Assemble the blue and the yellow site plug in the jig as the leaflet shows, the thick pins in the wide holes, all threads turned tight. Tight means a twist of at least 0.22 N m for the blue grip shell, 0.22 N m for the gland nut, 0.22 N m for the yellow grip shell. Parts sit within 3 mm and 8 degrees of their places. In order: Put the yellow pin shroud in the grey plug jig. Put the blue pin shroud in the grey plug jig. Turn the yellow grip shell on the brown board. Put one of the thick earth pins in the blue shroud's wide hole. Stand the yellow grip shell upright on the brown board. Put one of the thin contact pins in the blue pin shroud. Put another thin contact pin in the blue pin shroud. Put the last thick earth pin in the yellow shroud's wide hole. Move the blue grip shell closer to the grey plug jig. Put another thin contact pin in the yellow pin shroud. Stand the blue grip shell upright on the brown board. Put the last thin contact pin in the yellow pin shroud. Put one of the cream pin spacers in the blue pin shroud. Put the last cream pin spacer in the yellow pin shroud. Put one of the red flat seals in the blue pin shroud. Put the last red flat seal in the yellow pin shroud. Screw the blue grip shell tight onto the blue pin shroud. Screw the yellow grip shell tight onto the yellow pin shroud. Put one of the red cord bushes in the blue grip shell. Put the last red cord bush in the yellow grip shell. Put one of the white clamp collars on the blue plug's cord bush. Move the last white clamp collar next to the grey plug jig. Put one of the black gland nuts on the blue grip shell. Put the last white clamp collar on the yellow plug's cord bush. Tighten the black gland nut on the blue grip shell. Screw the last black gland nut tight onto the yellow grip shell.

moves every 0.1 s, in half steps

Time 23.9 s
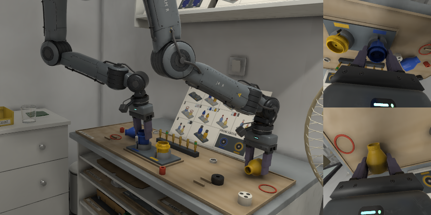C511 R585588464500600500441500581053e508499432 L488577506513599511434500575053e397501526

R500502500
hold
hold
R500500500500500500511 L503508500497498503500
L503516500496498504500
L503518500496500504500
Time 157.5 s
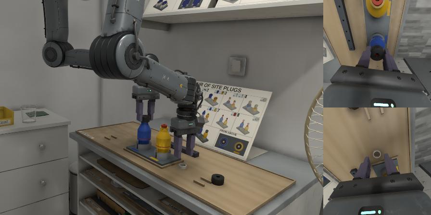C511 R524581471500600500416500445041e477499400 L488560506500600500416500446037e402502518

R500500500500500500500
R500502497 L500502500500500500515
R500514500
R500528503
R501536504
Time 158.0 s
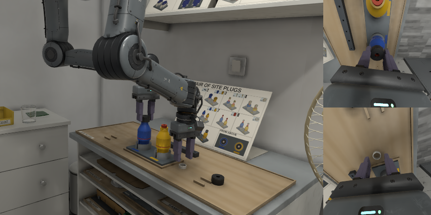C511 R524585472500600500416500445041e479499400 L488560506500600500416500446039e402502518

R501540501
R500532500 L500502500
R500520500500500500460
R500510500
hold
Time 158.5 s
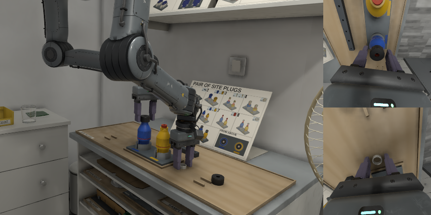C511 R524592472500600500416500445041e482500401 L488561506500600500416500446052e402502517

hold
hold
hold
hold
hold
L500496500
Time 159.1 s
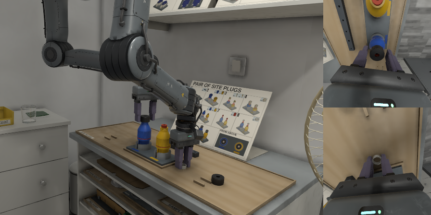C511 R524592472500600500416500445026e482499401 L488561506500600500416500446052e402502517

L499484501
L494472506500494500500
L480466522500474500500
L466466539500452500500
R499500501 L453478552499436501500
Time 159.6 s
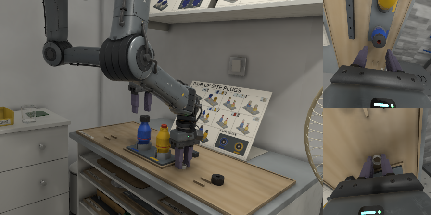C511 R524591472500600500416500445026e482499401 L482553512501600500432501426052e399501525

L446494556499428501500
L444502557500426500500
L450502555501432501500
L464500541501452501500
L480500525500470500500
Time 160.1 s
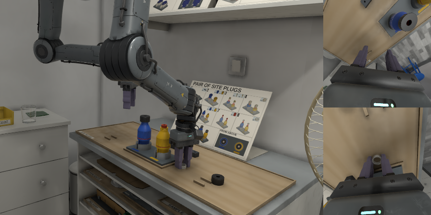C511 R524591472500600500416500445026e482499401 L470553526500600500484500401052e388499530

L490502510500486500500
L497502503
L500500503501500501500
hold
L500500500500500500500
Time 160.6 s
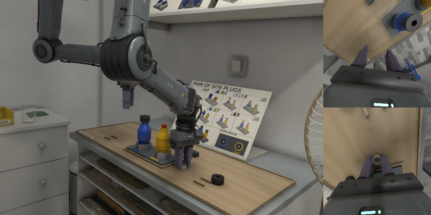C511 R524591472500600500416500445026e482499401 L469553527500600500488500401052e387499531

R500498500
R500484500
R497464503501504501500
R486438508504516501500
R479416515506528503500
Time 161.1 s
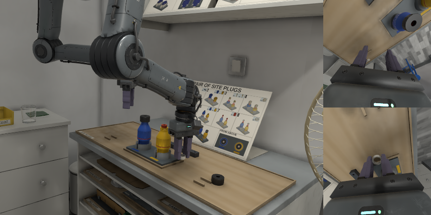C511 R522581473499600502412500452026e477499400 L469553527500600500488500401052e387499530

R473406521507538504500
R471402525508542503500
R467402527508546503500
R464410526511550503500
R459438535514560500500
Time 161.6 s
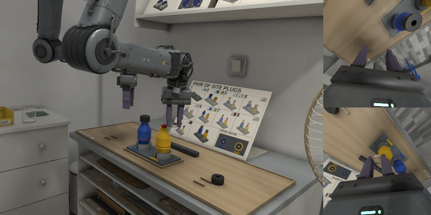C511 R513555480500599513400501494026e463495399 L469553527500600500488500401052e387499530

R457468539516566499500
R467492529514554500500
R477504520510534502500
R486506511506518500500
hold
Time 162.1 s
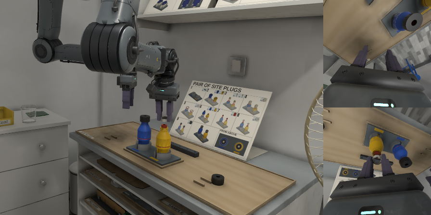C511 R507554486507598520405500530026e475494389 L469553527500600500488500401052e387499530

R500500500
hold
R499502499
R500510497
R499518496
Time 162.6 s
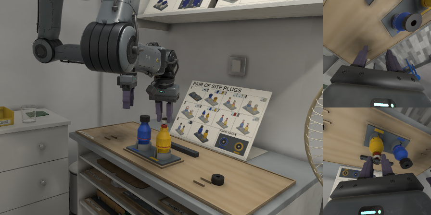C511 R507555486506598520405500530026e475494389 L469553527500600500488500401052e387499530

R497516497
R499512499
R501508501
hold
R501500504
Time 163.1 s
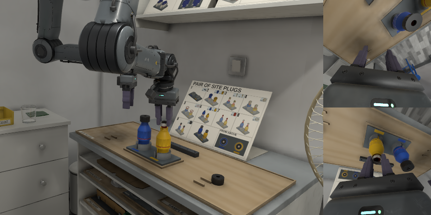C511 R506558486506598520405500530026e474494389 L469553527500600500488500401052e387499530

R501500504
R501502504496500501500
R500506503491500503500
R500512500477500508500
R499514499465500512500
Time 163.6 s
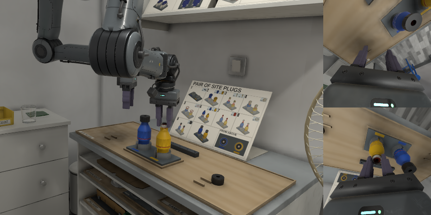C511 R507560486502600508405500530026e478497394 L469553526500600500488500401052e387499530

R500508503474500508500
hold
hold
R500502500500500500500
R500502500
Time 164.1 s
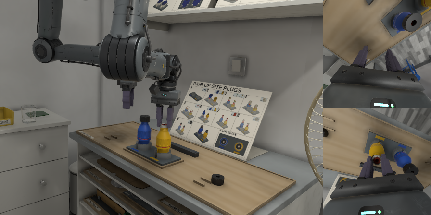C511 R507560486500600500405500530026e481499399 L469553527500600500488500401052e387499530

R500502500500500500516
hold
hold
hold
hold
hold
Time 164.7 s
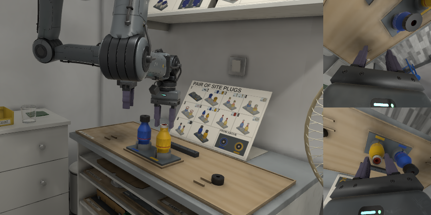C511 R507560486500600500405500530042e481499400 L469553527500600500488500401052e387499530

R500498500
hold
R500498500
R500490500
R500478500
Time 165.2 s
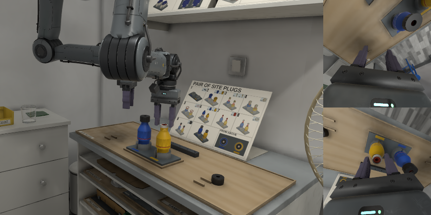C511 R507559486500600500405500530042e482499399 L469553527500600500488500401052e387499530

R501468499
R504466496500496500510e513500496 L503500497
R520476480500474500500 L510500487500498500500
R540488464500448500500 L523500475500496500500
R559510445500436500500 L542498454500490500500
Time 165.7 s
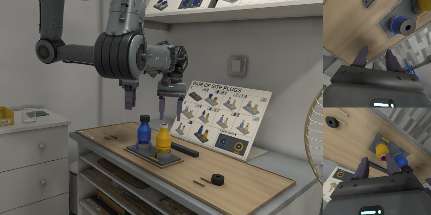C511 R513553481500600501400500504052e479498397 L473553523500600500491500400052e390499531

R570530434500432500500 L560498436500486500500
R573546432499432499500 L567498429500486500500
R569558436499432499500 L562500431499488499500
R564562440499432499500 L542504454499492499500
R561562440501432499500 L521512476500496500500
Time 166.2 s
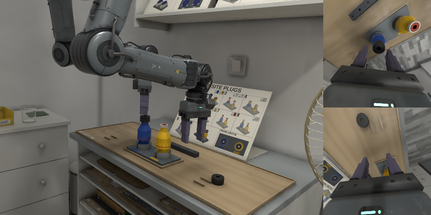C511 R532567463500600500418500443052e466497403 L487553507500600500501500400052e407501528

R563556441501432499500 L509524492500498500500
R561548443499434499500 L501532499
R560542444499438499500 L499530499
R554538450500446500500 L500522500500500500460
R539526465500460500500 L501512501500500500460
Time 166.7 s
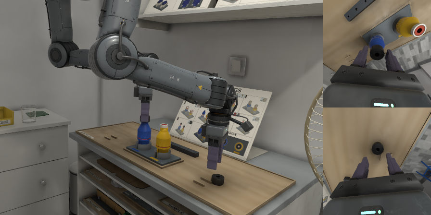C511 R547580448500600500462500407052e474500406 L488560506500600500502500400051e407502519

R523514480500476500500 L501504501500500500460
R509508492500490500500 L499500501500500500460
L497500500500500500490
L497500500500500500490
L500500500500500500490
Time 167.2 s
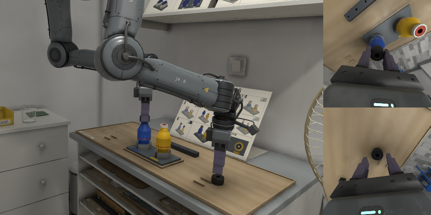C511 R549581446500600500469500405052e477500405 L488561506500600500502500400037e406502518

hold
hold
hold
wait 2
R500512497 L499500501500548500500
R501528499 L499500501500596500500
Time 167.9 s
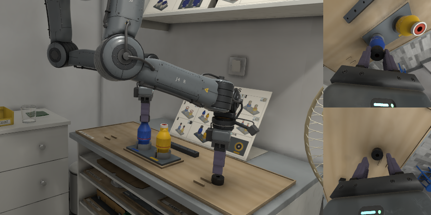C511 R549582446500600500469500405052e477500405 L488561506500600500487500401037e406502518

R501538499 L499500501500612500500
R500538500 L499500501500612500500
R499530499 L499500501500612500500
R499520501501498499460 L500500500501612499500
R501510501501500499460 L500500500500612500500
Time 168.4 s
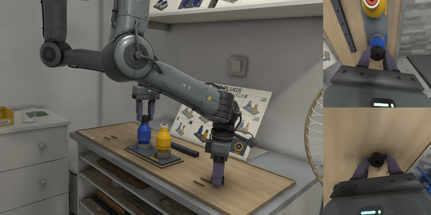C511 R550590446500600500470500405052e482500401 L488561506500600500407500464037e400502516

R499502499500500500460 L500500500501612501500
L500500503500612500500
R499500501 L500500503500612500500
R499502501500500500460 L500500500500612500500
L499500501500612500500
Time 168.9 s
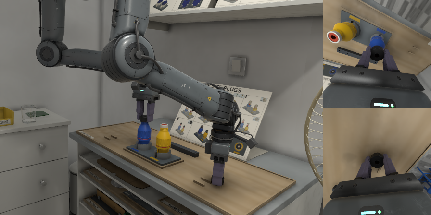C511 R550591446500600500470500405037e482500401 L488561506500600500424500565037e398502514

L499500501500612500500
L500500500500612500500
L500500500500612500500
L501500501500612500500
L501500501500612500500
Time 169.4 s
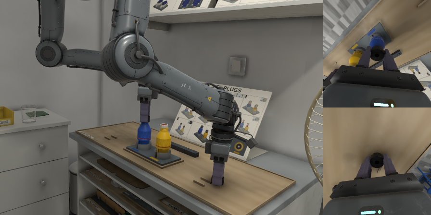C511 R549591446500600500470500405036e482500401 L488561506500600500521500598037e399502511

L500500500500612500500
L500500500501612499500
L500500500500612500500
L501500501500612500500e527500488
L500500500500612500500
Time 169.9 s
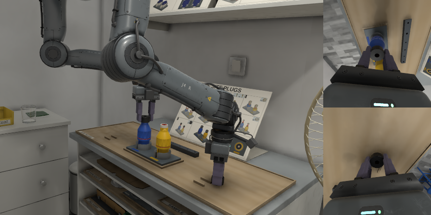C511 R549591446500600500470500405036e482500401 L488561506500600500596500528037e404502508

L500500500500612500500
L500500500501612499500e517500497
L501500501500610500500e509500497
L501500501500612500500e501500501
L499500501500612500500e499500504
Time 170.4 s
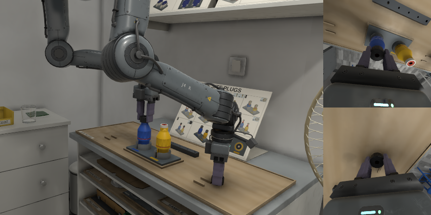C511 R549591446500600500470500405036e482500401 L488561506500600500570500429037e408502507

L499500501500614500500e499500504
L499500501500614500500e500500503
L499500501500604500511e501502501
L499500501500564500500
L499500501500522500500
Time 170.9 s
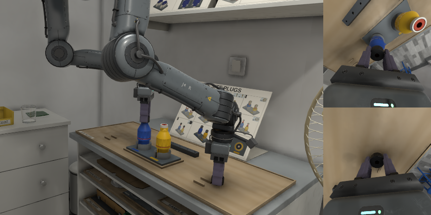C511 R549591446500600500470500405036e482499401 L488561506500600500486500401037e408502507

hold
hold
hold
L500500500500492500500
L500500500500452500500
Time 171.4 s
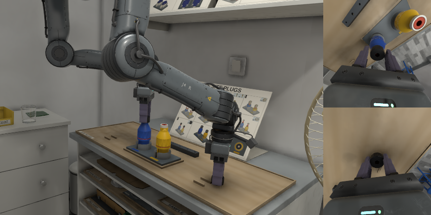C511 R549591446500600500470500405036e482499401 L488561506500600500487500401048e408502507

L500500500500410500500
L500500500500392500500
L500500500500388500500
L500500500500388500500
L500500500501388499500
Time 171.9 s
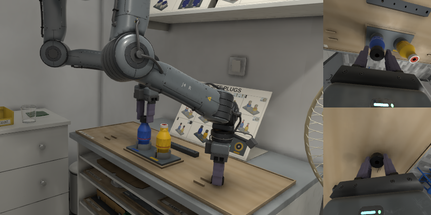C511 R549591446500600500470500405036e482499401 L488561506500600500575500434048e402502509

L499500501501388499500
L499498501500388500500
L500500500500388500500
L500500500500388500500
L499500501500388500500
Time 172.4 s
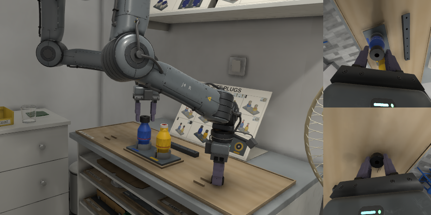C511 R549591446500600500470500405036e482499401 L488561506500600500594500535048e398502512

L500500500500388500500
L500500500500390500500
L500500500500388500500
L499500501500388500500
L499500501500388500500
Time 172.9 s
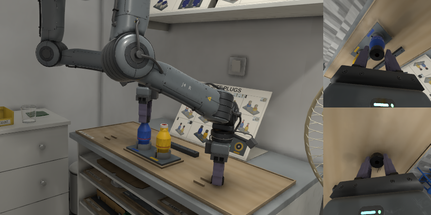C511 R549591446500600500470500405036e482499401 L488561506500600500514500599048e398502514

L500500500500388500500
L500500500500388500500
L500500500500388500500
L500500500501388501500
L500500500500388500500
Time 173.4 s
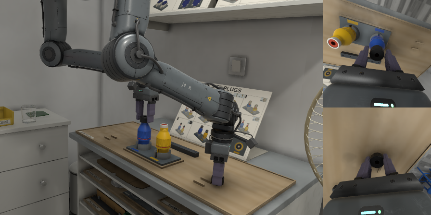C511 R549591446500600500470500405036e482499401 L488561506500600500419500559048e401502517

L500500500500390500500e528502506
L500500500499388501500
L501500501500388500500
L499500501500388500500
L500500500500388500500e514500506
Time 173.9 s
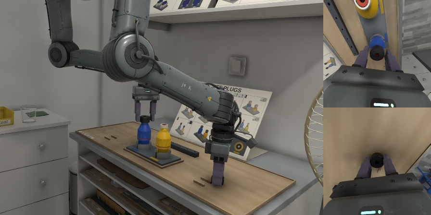C511 R549591446500600500470500405036e482499401 L488561506500600500410500457048e408502518

L500500500500388500500e504500504
L499500501500390503500e501500504
L500500500499388501500e501500501
L499500501500394500460e497500500
L497500500500436500460
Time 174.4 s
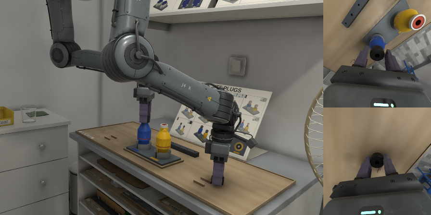C511 R549591446500600500470500405036e482500401 L488561506500600500492500400048e409502518

L499500501500478500460
hold
L500500500
hold
hold
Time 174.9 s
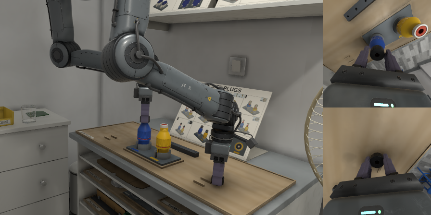C511 R549591446500600500470500405036e482500401 L488561506500600500502500400040e409502518

L500500500500500500460
hold
hold
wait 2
L500500500500548500500
L500500500500596500500
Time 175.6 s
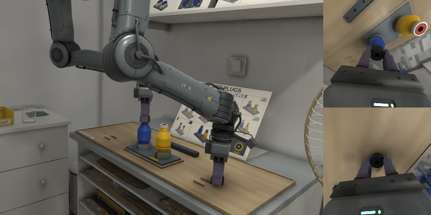C511 R549591446500600500470500405036e482500401 L488561506500600500487500401036e408502519

L499500501500612500500
L499500501500612500500
L499500501500612500500
L500500500500612500500
L500500500500612500500
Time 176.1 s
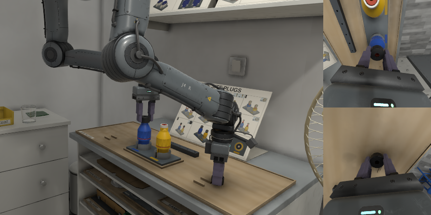C511 R549591446500600500470500405036e482500401 L488561506500600500407500464036e402502517

L500500500500612500500
L499500501500612500500
L499500501500612500500
L499500501500612500500
L500500500500612500500
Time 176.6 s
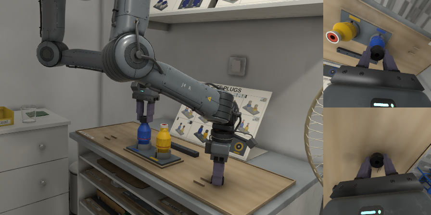C511 R549591446500600500470500405036e482500401 L488561506500600500424500565036e398502515

L501500501500612500500
L500500500500612500500
L499500501500612500500
L499500501500612500500
L500500500500612500500
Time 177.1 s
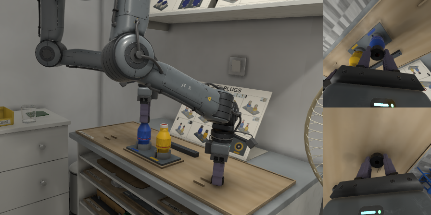C511 R549591446500600500470500405036e482500401 L488561506500600500521500598036e398502512

L500500500500612500500
L500500500500612500500
L499500501500612500500
L499500501500612500500
L501500501500612500500
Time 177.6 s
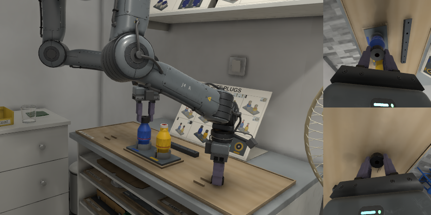C511 R549591446500600500470500405036e482500401 L488561506500600500596500528036e402502509

L501500501500612500500e531500492
L500500500501610499500
L499500501501612499500
L500500503500612500500e510500496
L501500501500612500500e501500499
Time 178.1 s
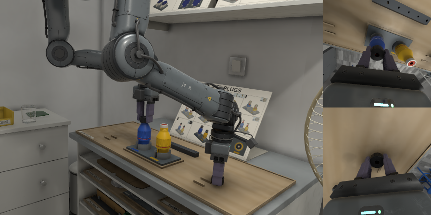C511 R549591446500600500470500405036e482499401 L488561506500600499570500429036e408502507

L500500500501612499500e496502504
L500500500500612500500e497502503
L500500500500604500512
L499500501500566500500e503500503
L499500501500522500500
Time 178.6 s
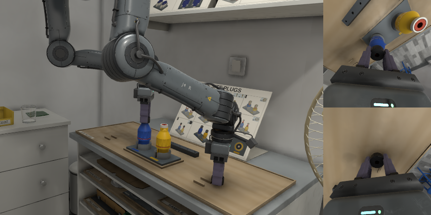C511 R549591446500600500470500405036e482499401 L488562506500600500486500401036e408502507

hold
hold
L500500500500500500500
L500500500500492500500
L500500500500452500500
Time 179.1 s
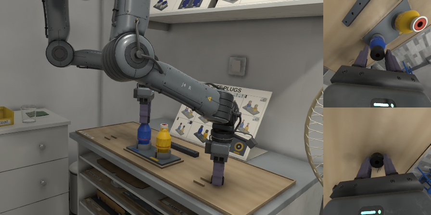C511 R549591446500600500470500405036e482499401 L488562506500600500492500400048e408502508

L500500500500408500500
L499500499500390500500
L500500500500388500500
L500500500501388499500
L499500501501386499500
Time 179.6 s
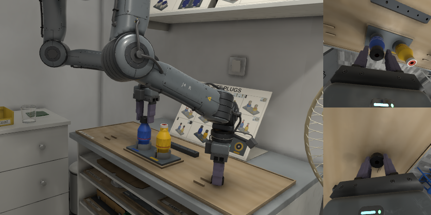C511 R549591446500600500470500405036e482499401 L488562506500600500582500443048e402502510

L499500501500386500500
L500500500500388500500
L500500500500388500500
L499500501500388500500
L500500500500388500500
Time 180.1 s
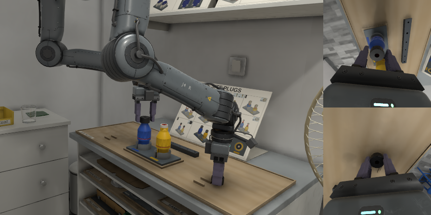C511 R549591446500600500470500405036e482499401 L488562506500600500589500546048e398502512

L500500500500388500500
L500500500500388500500
L500500500500386500500
L500500500500386500500
L499500501500388500500
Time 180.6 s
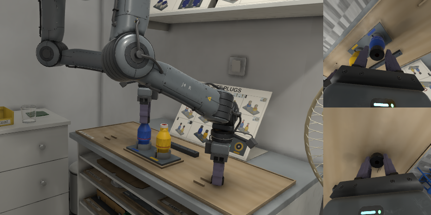C511 R549591446500600500470500405036e482499401 L488562506500600499500501600048e398502514

L499500501501388501500
L500500500501388501500
L500500500500388500500
L500500500500388500500
L500500500500386500500
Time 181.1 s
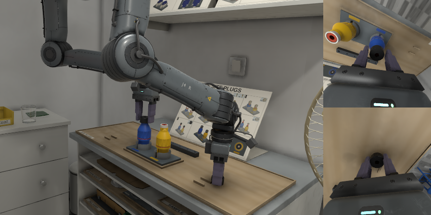C511 R549591446500600500470500405036e482499401 L488562506500600500412500547048e401502516

L500500500500388500500
L500500500500388500500e530500507
L500500500500388500500
L500500500500388500500
L499500501499388501500e513500504
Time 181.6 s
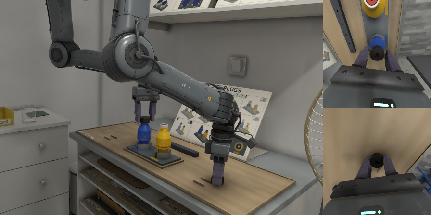C511 R549591446500600500470500405036e482500401 L488562506501600500417500445048e408502517

L499500501500388500500e501500504
L499500501501394501460e500498503
L500500500500434500460
L500500500500478500460
hold
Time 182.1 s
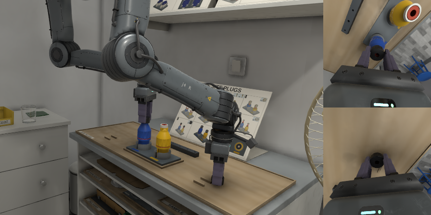C511 R549591446500600500470500405036e482499401 L488562506500600500464500407037e409502517

L499500501500500500461
hold
hold
hold
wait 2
L500500500501546501500
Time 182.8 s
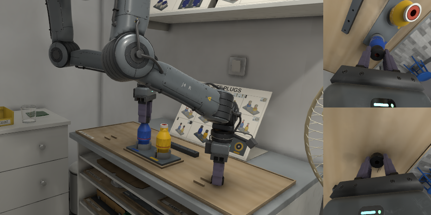C511 R549591446500600500470500405036e482499401 L488562506501600500464500407037e408502517

L501500501501594501500
L500500503500610500500
L499500501500610500500
L499500501501610499500
L499500501500610500500
